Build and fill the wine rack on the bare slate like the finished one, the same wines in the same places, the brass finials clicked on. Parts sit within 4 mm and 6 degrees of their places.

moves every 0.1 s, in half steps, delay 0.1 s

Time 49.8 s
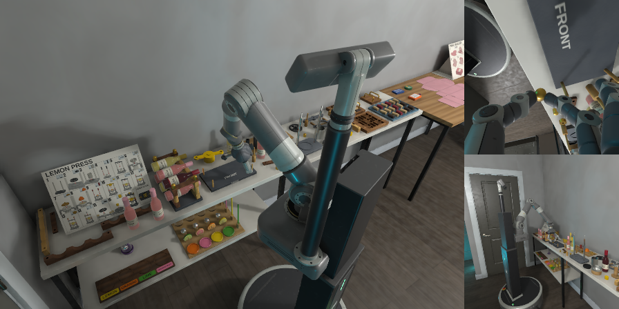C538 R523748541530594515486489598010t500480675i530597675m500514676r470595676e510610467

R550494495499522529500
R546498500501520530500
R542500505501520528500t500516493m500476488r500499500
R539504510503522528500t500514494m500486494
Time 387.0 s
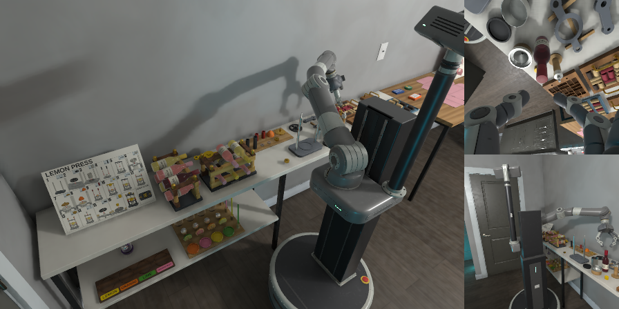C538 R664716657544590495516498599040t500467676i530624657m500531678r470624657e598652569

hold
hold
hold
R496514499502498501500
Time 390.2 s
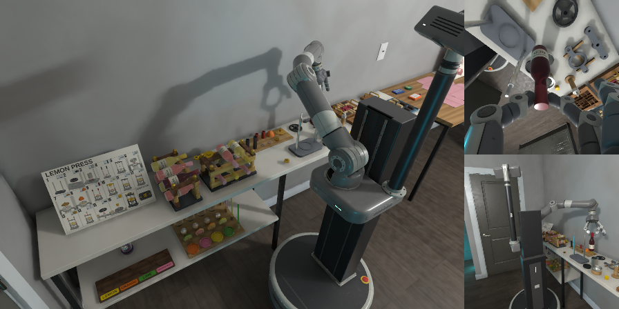C538 R625698636527596495532495595016t500478675i530595676m500518676r470596676e573628546

R403484448503514511500
R404484446502514513500
R406482446504512514500
R404482446505512512500
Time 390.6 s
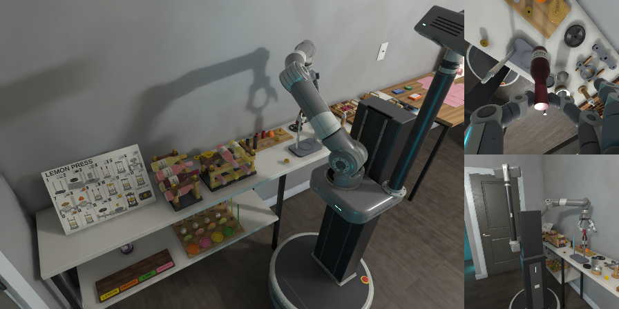C538 R606695626519598496541496591016t500478675i530595676m500518676r470595676e565623536

R402484445505514512500e465478434
R404484446505514512500e467484434
R406484446505512512500e471482434
R406482446505512512500e475482433
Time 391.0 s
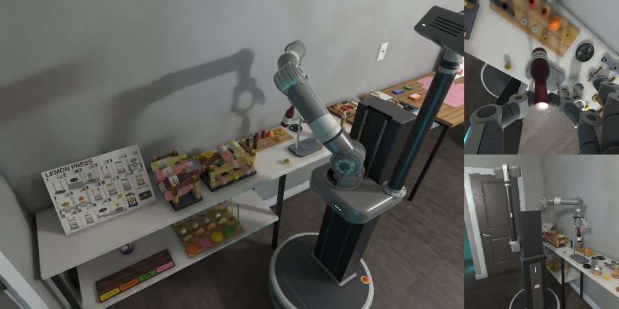C538 R582691613509600500551495586016t500478675i530595676m500518676r470595676e556616516

R406482446505512512500e476486431
R406484446505512512500
R406484446506512513500
R406482446507512511500
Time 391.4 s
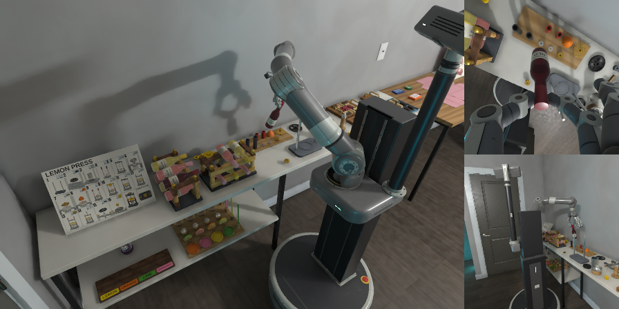C538 R563688603502600503558496581016t500478675i530595676m500518676r470595676e551614504

R406482446507512511500
R406484446507512511500e477512429
R408484447507512511500
R406484446507512511500
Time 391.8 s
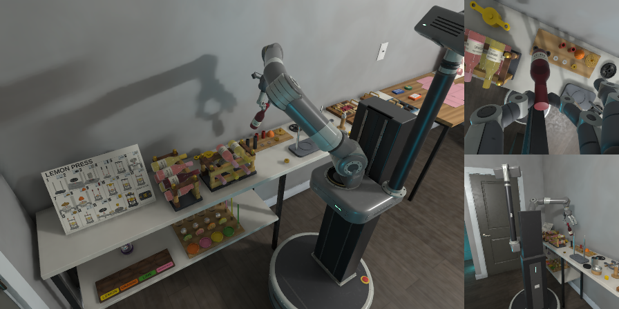C538 R542685591495599510566496575016t500478675i530595676m500518676r470595676e546615488

R406484446507512511500
R408482447509512511500e476528431
R406482446510512509500e474536431
R404484446510512509500
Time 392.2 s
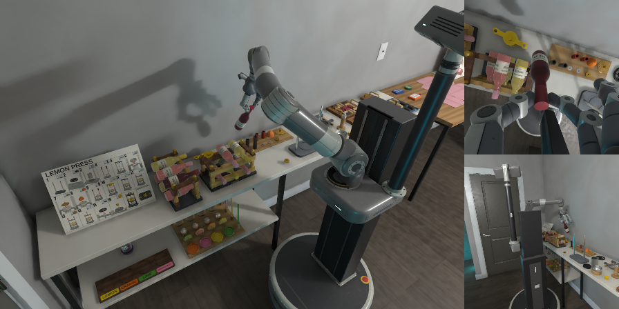C538 R518681578489598518574496567016t500478674i530595676m500518676r470595676e540622468

R406484446510512509500
R408484447510512509500
R406484446510512509500
R406484446511512510500e480552451
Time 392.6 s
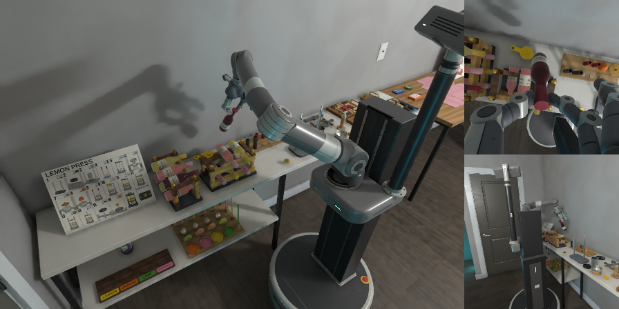C538 R500678568486596525580496560016t500478674i530595676m500518677r470595676e537628459

R405488448511512510500
R409510449510512509500
R420534455510510508500
R445558469509508505500
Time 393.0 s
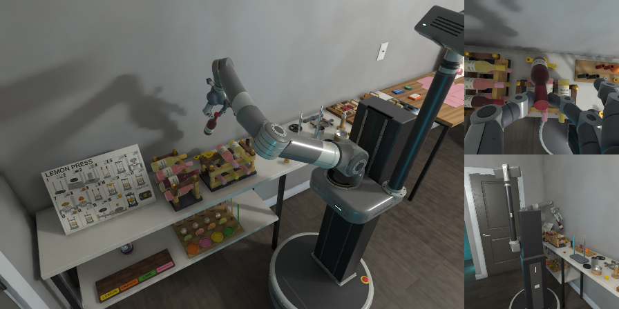C538 R477680556483592534586496551016t500478674i530595676m500518677r470595676e532644447

R470570482t500526488m500462480e486562472
R491560495e489550482
R500540500501500503500e495528488
R503518499
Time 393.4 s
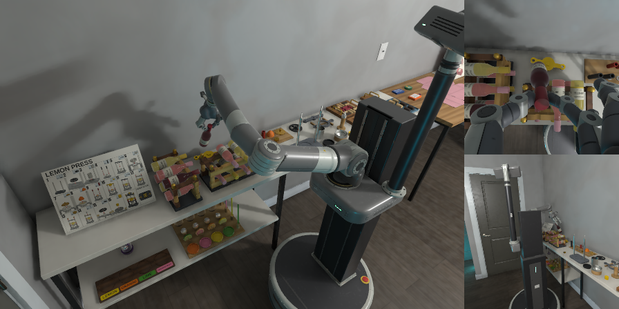C538 R473693554483592536587496549016t500479674i530595676m500518677r470595676e529654443

hold
R502498501
hold
R500500500
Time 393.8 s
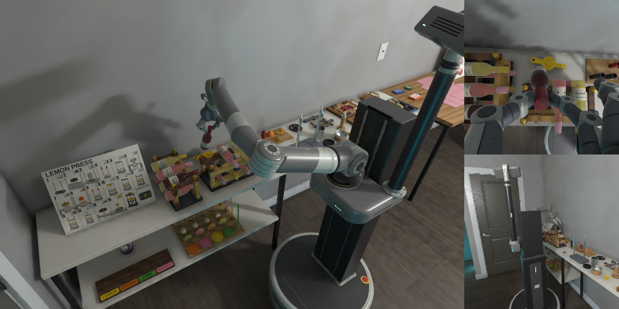C538 R473694553483592536587497549016t500479674i530595676m500518677r470595676e529655443

R502516501501500503500m500462480
R506534500
R510544495502500501500
R513542485
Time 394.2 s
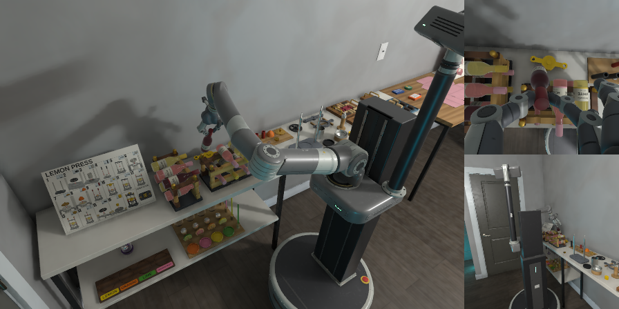C538 R474700553482591536587497549016t500479674i530595676m500518677r470595676e529657442

R523532469
R529522455502500501500e519524449
R531522445503498499500
R529532444504494495500
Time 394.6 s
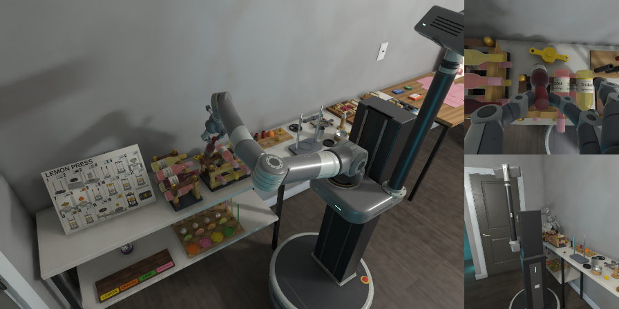C538 R480708544482591538586497550016t500479674i530595676m500518677r470595676e533663430

R528544446504494493500
R525552449505496491500
R524560453506498489500
R521566461504500489500e523556463
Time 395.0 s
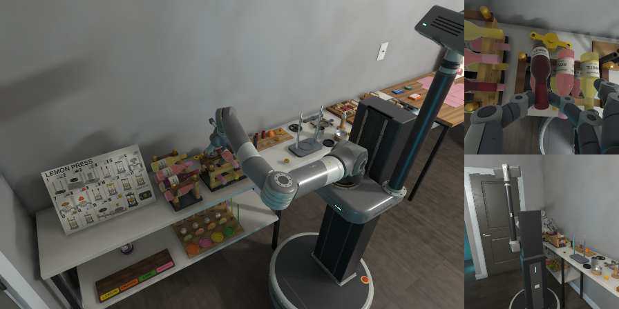C538 R484717534484590541584491553016t500479674i530595676m500518677r470595676e538669421

R517564468502504492500e516558476
R512562477500506494500
R509552484
R508540490498504499500
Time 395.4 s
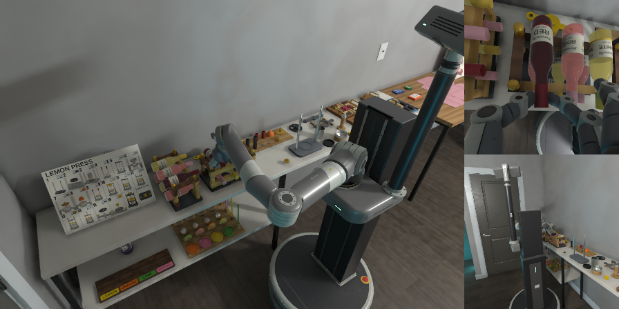C538 R488732528490590543585485551016t500479674i530595676m500518677r470595676e543684413

R504530493
R501522496
R501512498499502497500
hold
